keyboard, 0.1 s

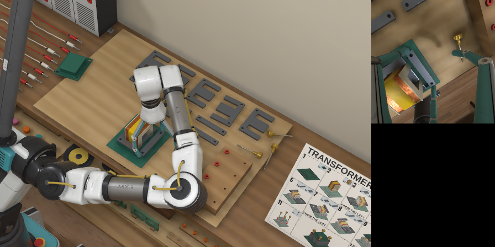R 8 1485 1003, 16 98 -12, -10 -10 -99, 125, tips 0 -73 199, 52 30 200, -63 39 199. Base. Camera 2343, 5 80 59, 100 -6 0

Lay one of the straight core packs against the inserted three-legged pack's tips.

> a2 f1 w2 l1 x15
